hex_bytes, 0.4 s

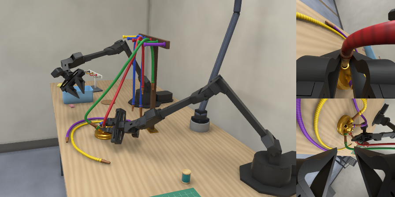R -322 407 1316, 52 58 -63, 69 -72 -10, 35. L -183 499 1130, -83 30 47, 8 -76 64, 9. Camera 570, 1 30 95, 100 -4 0

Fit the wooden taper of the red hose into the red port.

7FE8037FD8008008007997DF7F18098117F8803EDE
